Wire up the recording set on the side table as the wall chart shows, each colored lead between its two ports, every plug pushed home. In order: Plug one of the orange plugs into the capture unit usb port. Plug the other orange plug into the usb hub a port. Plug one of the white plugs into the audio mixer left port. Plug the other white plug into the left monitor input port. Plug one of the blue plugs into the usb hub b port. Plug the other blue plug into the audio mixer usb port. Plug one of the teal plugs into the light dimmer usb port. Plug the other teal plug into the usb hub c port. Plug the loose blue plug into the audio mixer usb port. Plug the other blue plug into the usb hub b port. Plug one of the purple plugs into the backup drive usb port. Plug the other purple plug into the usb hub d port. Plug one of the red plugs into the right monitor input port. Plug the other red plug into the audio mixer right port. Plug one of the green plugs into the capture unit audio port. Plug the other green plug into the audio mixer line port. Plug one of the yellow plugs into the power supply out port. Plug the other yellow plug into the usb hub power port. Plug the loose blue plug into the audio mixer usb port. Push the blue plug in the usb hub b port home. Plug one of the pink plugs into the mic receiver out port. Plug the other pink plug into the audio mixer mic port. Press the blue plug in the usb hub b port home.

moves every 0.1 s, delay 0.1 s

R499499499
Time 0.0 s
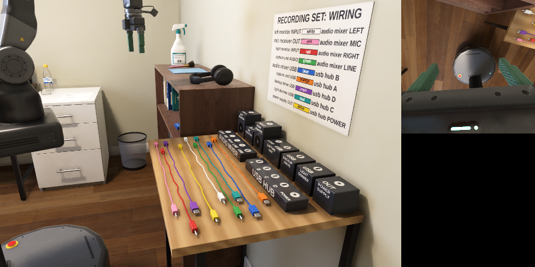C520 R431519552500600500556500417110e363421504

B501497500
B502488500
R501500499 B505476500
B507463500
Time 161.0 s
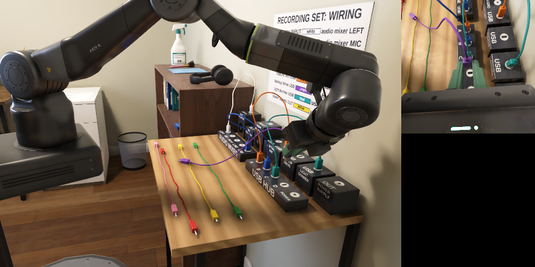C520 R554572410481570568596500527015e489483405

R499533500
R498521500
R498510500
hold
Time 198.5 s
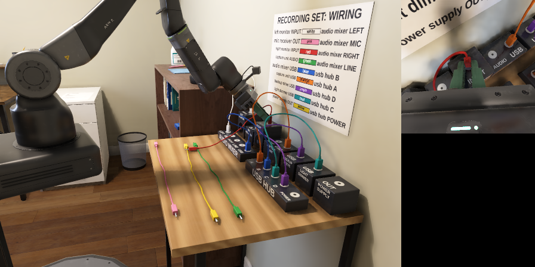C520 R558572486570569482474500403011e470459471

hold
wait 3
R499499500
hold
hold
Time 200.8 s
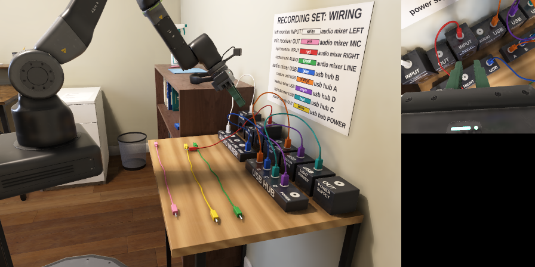C520 R532558486557581484482493402020e451441470

R435509486498487529500
R437520490499486531500
R446535498501484532500
R459545504502484531500
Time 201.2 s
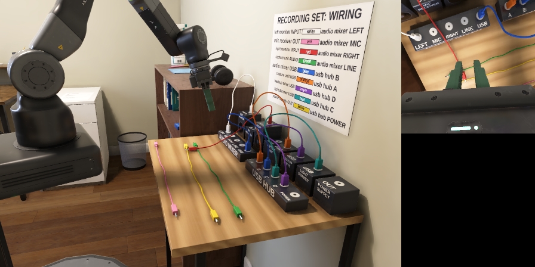C520 R506564481523597490506488401020e440434467

R475548508503486526500
R487543508503490519500
R494531505503494513500
R497518501502496508500
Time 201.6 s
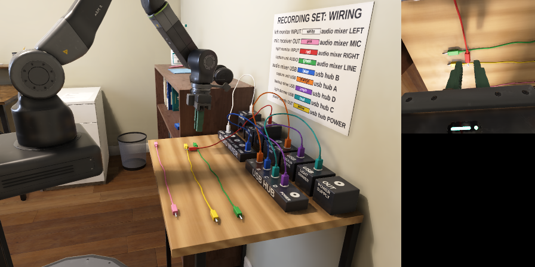C520 R496582484491599495526497404020e452444473

R498508500
hold
hold
hold
R499500499499501503500
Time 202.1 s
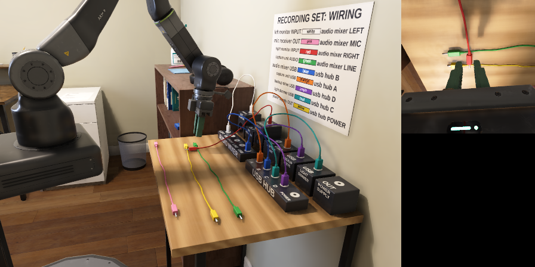C520 R496586484486599496529500404020e457448475

R498501499497501507500
R498502499494503513500
R497503499490504519500
R495505498487505524500
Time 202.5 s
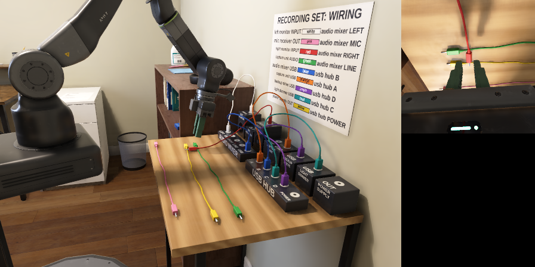C520 R496586484476597492527498404020e460452476

R494506498486506528500
R494505499485506528500
R495506499486505525500
R494510498489503519500
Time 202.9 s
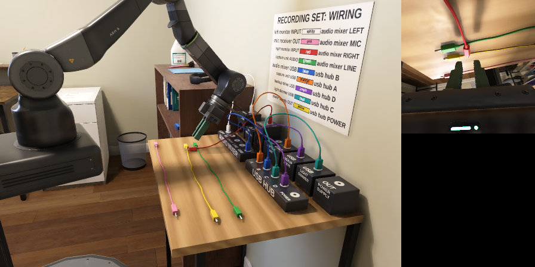C520 R494589483441577477521488403020e473470481

R493515497493502512500
R494516498496501506500
R496514498499500502480
R498508499
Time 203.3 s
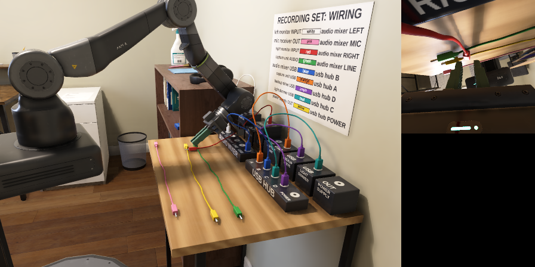C520 R492594483426561471521481404020e479485485

hold
R499502500
hold
hold
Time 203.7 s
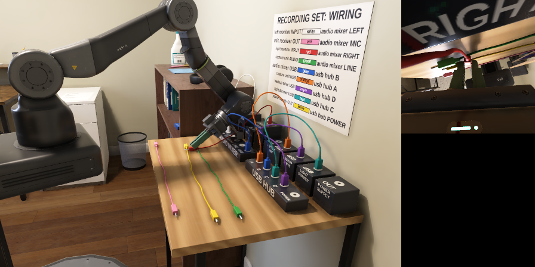C520 R491596483426561471522481404011e480487485

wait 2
R499493499501500499500
R499484499503499498500
R499468499506498496500
R498456499509498494500
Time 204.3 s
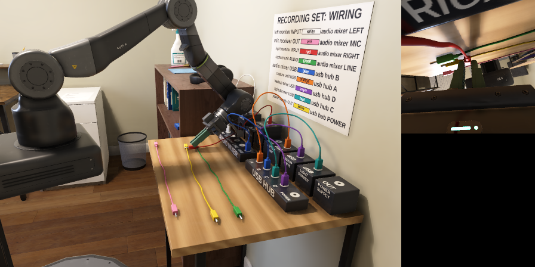C520 R491593483427562472522483404011e479483484

R498456497514496490500
R498464495520493486500
R503474496525490482500
R511481498528487478500
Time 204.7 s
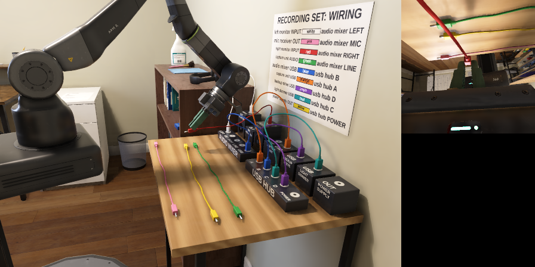C520 R491577481438577482527499404011e469461476

R521488501528486475500
R529493504526485474500
R537497507524484472500
R543500509523484471500
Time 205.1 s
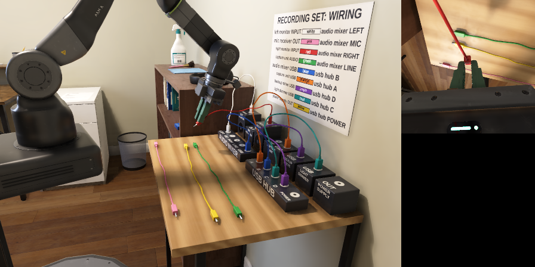C520 R499571482470595508550523416011e458444465

R546502509522485469500
R548503510520485468500
R544504509517487470500
R538508508514489473500
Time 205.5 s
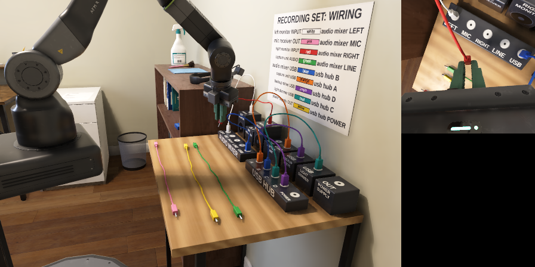C520 R518572486507593536577517438011e458442458

R527518505509492480500
R516527503505495488500
R506527503503498495500
R501520501
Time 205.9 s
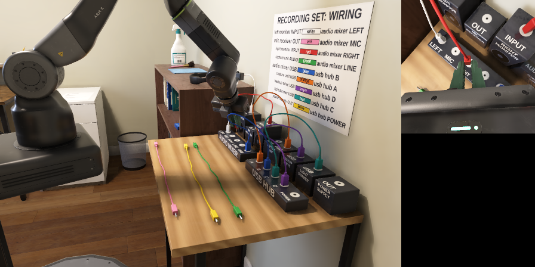C520 R531579488528582550587501450011e467449455

R499510500
hold
hold
hold
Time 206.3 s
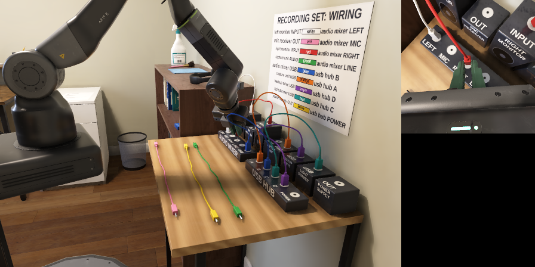C520 R532585488529581551587500450011e471453455

R499499501500500499500
hold
R498500501
R498502501
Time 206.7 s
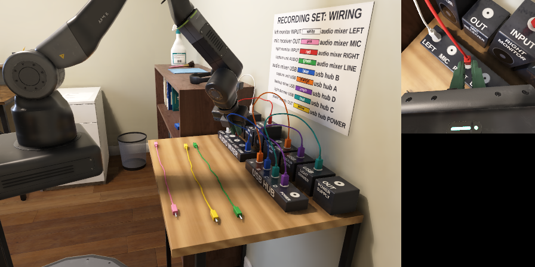C520 R532585488530581551587500450011e471453455

R498504501
R499505500
R499505500
R499505500
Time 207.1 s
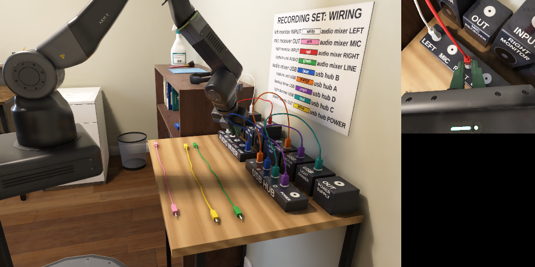C520 R531586489530581551587499450011e472454455

R499506500
R499507500
R499506500
R499508500
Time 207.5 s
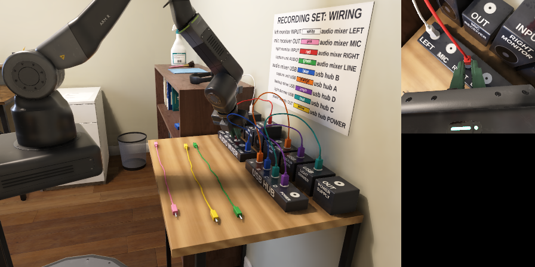C520 R531588489530580552587499450011e473456455

R499510500
R499510500
R499499500500500500500
R499499500499500501500
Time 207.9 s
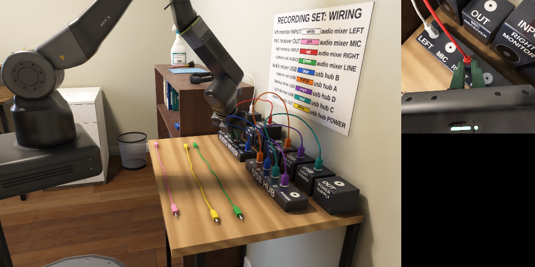C520 R531590488530580552587499450011e474457455

hold
hold
hold
hold
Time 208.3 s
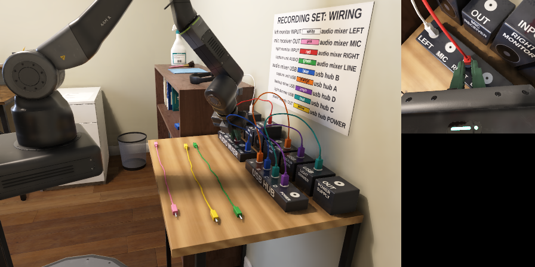C520 R531589488530580551587500450011e474456455

hold
R500500501500500500514
R499500501500500500512
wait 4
R499498499
R497494496
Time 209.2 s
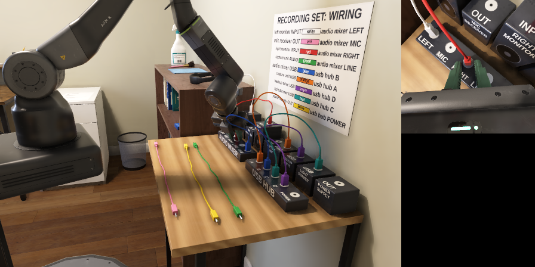C520 R531590489530580551587500450023e474457455

R495488493499500500500
R488482488495500503500
R480478483490500506497
R468475478484499507500
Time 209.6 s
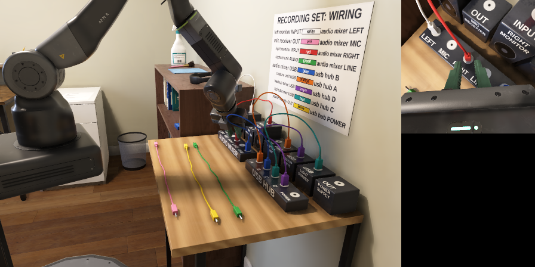C520 R529585486528582549587500450023e470452454

R458474473478498507500
R452474469475496503500
R451476465475493499500
R455478457475490497500
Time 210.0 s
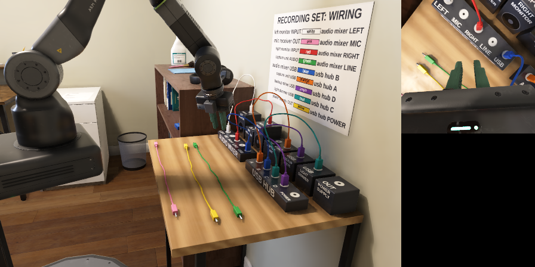C520 R513575475519595525589494454020e454439457

R463480449473489497500
R475483442473489498500
R488486437473490499500
R500489434474491501500
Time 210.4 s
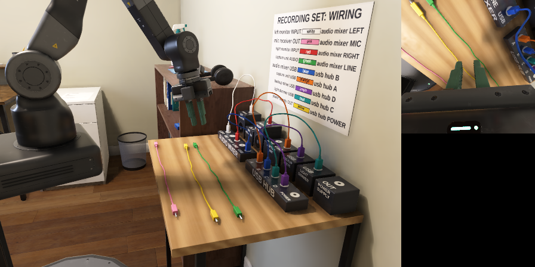C520 R498566454521597492594477474020e439430454

R510491435476491501500
R516494435476491502500
R518497435476491503500
R522504437475492504500
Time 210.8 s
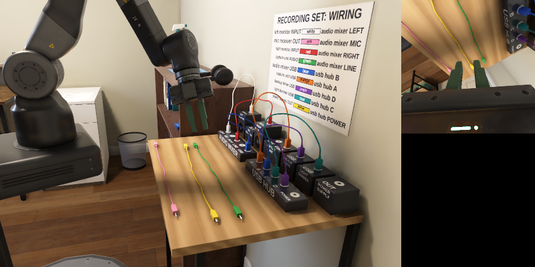C520 R500563427523590462596474496020e444431447

R525512440474492504500
R529524447473492505500
R531534456473492506500
R529539469476494506500
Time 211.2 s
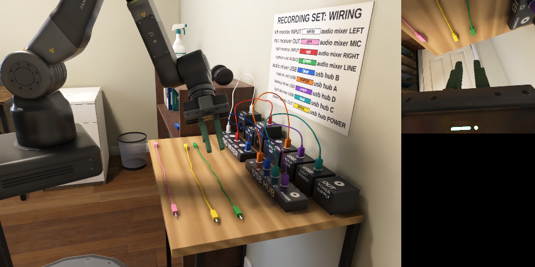C520 R511568402523572435597483515020e462442439

R523539481480495505500
R513530491485496504500
R505519497489498503500
R500509500494499501500
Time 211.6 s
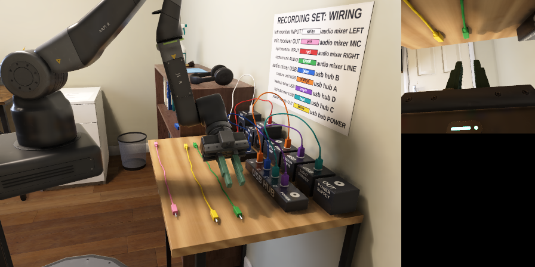C520 R521583392523552418597498525020e483465438

hold
hold
hold
R499504498
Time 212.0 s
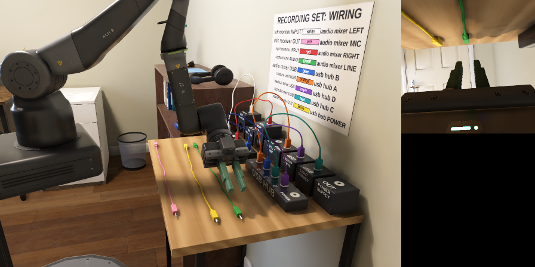C520 R521586392523548415596500526020e486470439

R500510497
R500518495
R500523494500501500500
R500520495
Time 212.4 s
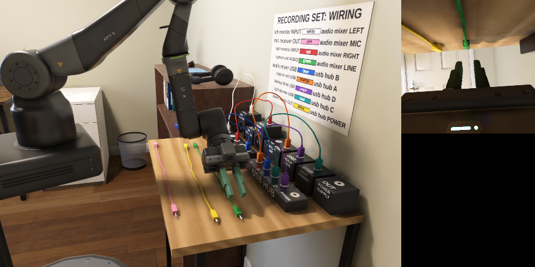C520 R522590391523548415596500526020e488474438

R500513497
R500506498
R499502499
hold
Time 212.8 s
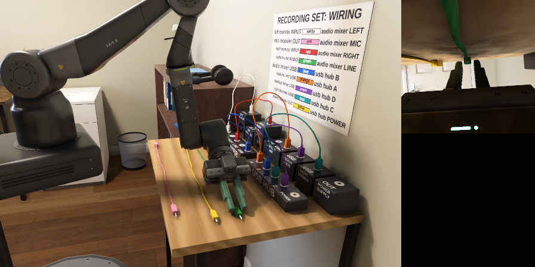C520 R522597389522548415597500525020e492480436

R499499501500500500480
hold
R499499500
hold
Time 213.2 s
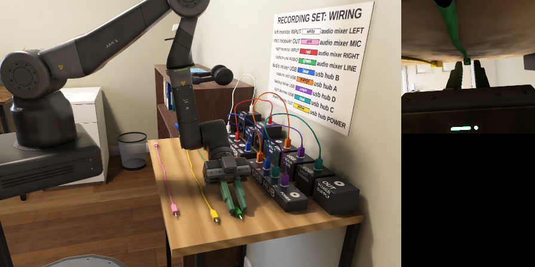C520 R522597389522548415597500525018e492480436

hold
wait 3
R498492502501500499500
R496484504502501497500
R493472509505502494500
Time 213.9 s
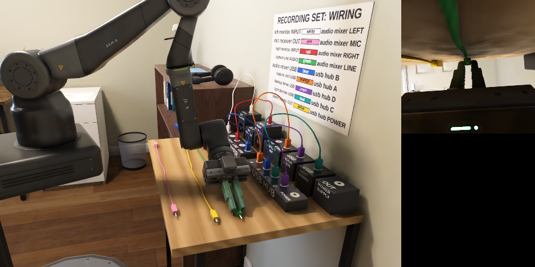C520 R522596389522549416597500525011e491479436

R490464515508504491500
R486464529513508486500
R482469543517511481500
R480473553521513479500
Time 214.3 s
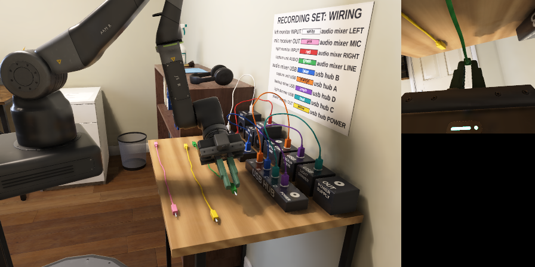C520 R518583396524555420597483518011e482463440

R479476556523515479500
R478477557524516480500
R478477557524517480500
R479476557524519481500
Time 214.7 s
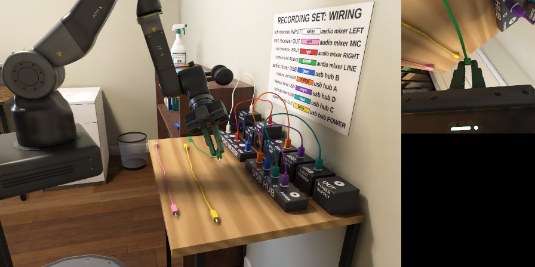C520 R510572420529570435587453488011e464446452

R479476557525519483500
R481477557526520484500
R486478556527522485500
R502480553528523486500
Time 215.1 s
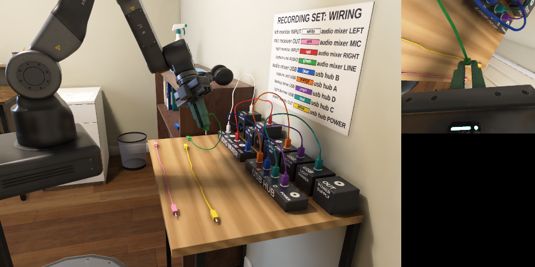C520 R501562444534582454564444447011e443433459

R521483547529523488500
R541488536527521490500
R554493526525519491500
R561498517522517492500
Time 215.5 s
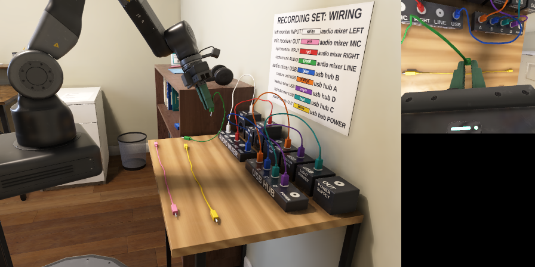C520 R509555464538589477531464412011e436429459

R563501512519515493500
R563508510516512494500
R561516509514510495500
R556527505510507496500
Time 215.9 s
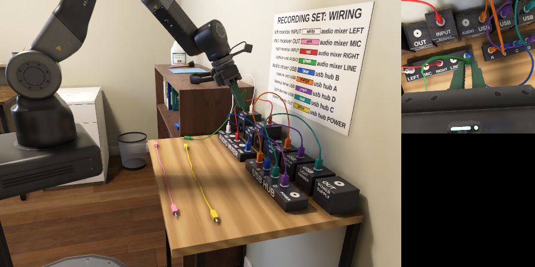C520 R536556470544590494507490401011e449437459

R551534500506503496500
R542535495502501497500
R532532492
R517526493
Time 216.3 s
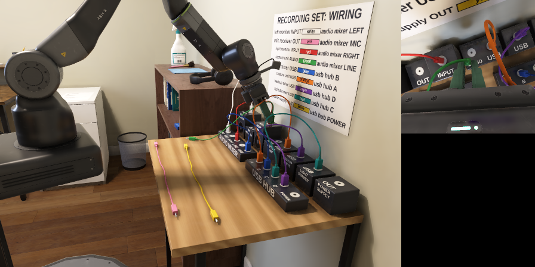C520 R558569471548588500500500400011e467451462

R505519496
R499509499
R499503500
R499500500
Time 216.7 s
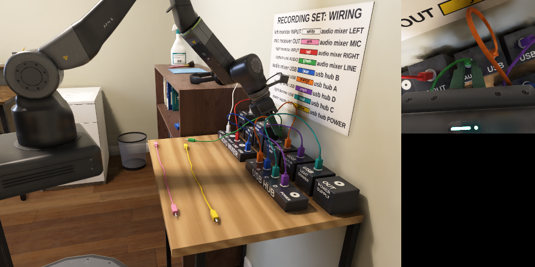C520 R562578469548588500500500400011e473458462

hold
hold
hold
hold
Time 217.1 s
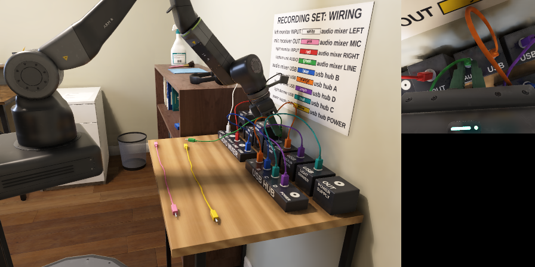C520 R562578469548588500500499400011e473458462

hold
hold
R499501500
R499502500
R499503500
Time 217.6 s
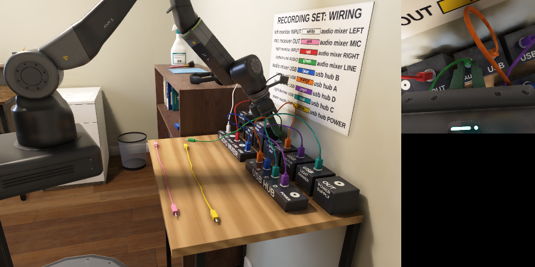C520 R562578469548588500500499400011e473458462

R499504500
R499505500
R498506500
R498506499
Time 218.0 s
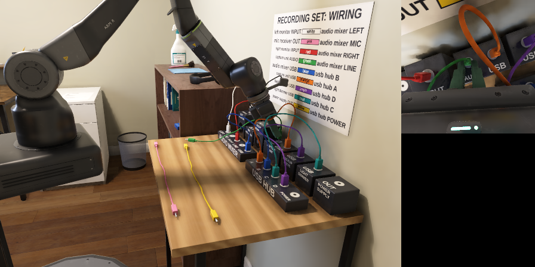C520 R562580469548588500500499400011e474459462

R499507499
R499507499
R499508500
R499510500
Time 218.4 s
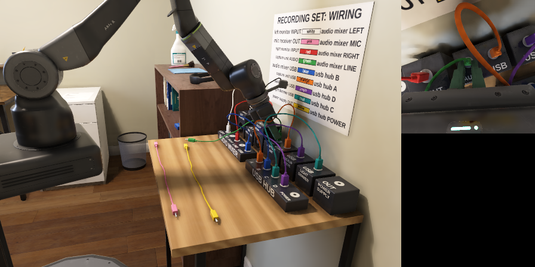C520 R562582469549587500500500400011e475461462

R499511500
R498511499
R499513499
R499500500500500501500
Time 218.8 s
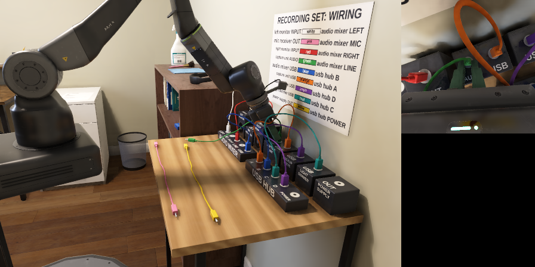C520 R562582469550587500500500400011e476461462

hold
hold
hold
hold
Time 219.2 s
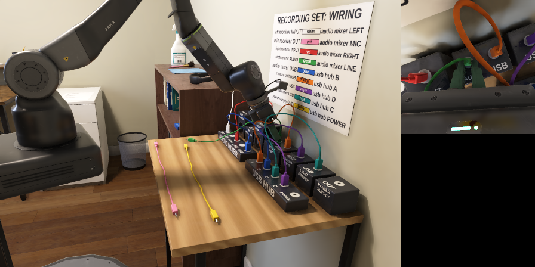C520 R562582469549587500500500400011e475461462

hold
R499500500500500501515
R498500500500500501512
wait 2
R499500500
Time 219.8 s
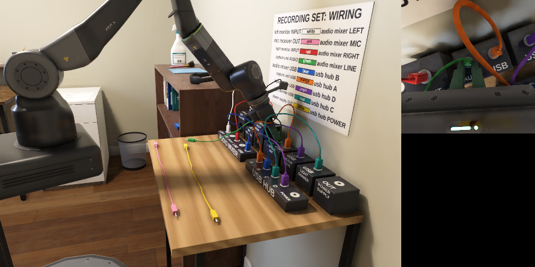C520 R562583469548588500500500400017e475461462

hold
R497496500
R494490500
R488479500500500500497
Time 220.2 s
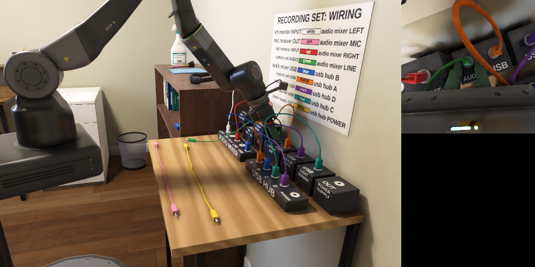C520 R562582469548588500500500400023e475461462

R480465500
R472455501501500501500
R466449504502501505500
R459453507503503511500
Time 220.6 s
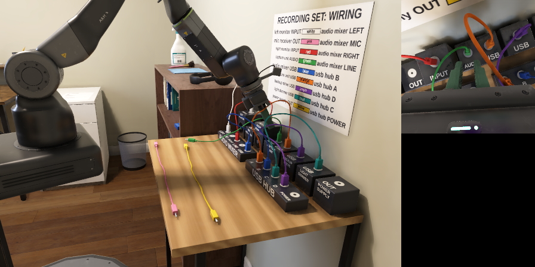C520 R556572469548588500500500400020e466450460

R449463508505504517500
R440478507507506522500
R435493506508507525500
R434505506507507528500
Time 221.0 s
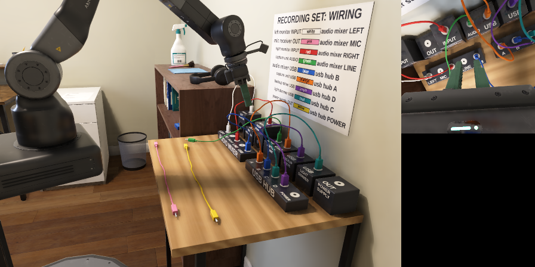C520 R534554472528596505493507400020e450436457

R436513510507508530500
R443520518506508531500
R455530530505508531500
R468537541504507529500
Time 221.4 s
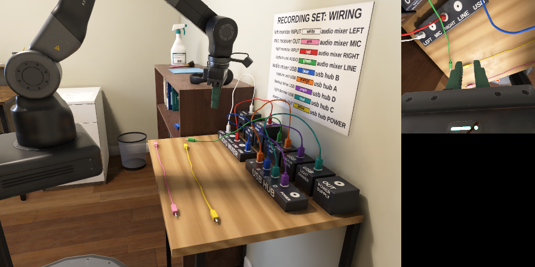C520 R508558476489598514478511403020e449436457

R481541547503507527500
R489541546502506523500
R493539538502504519500
R495532527502503514500
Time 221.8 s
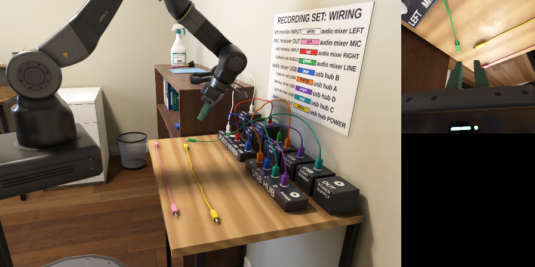C520 R499575495455587520466504406020e466453469

R497524514501502509500
R498516505501501505500
R499507500500501502500
hold
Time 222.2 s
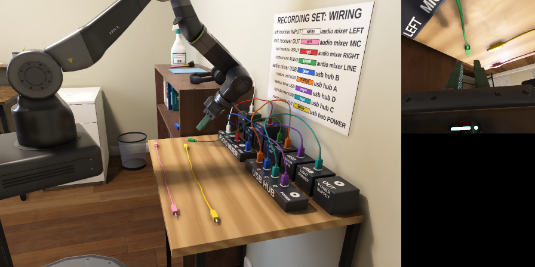C520 R498586502443579523463500407020e474466475

hold
R499500500
R497503501
R494508502
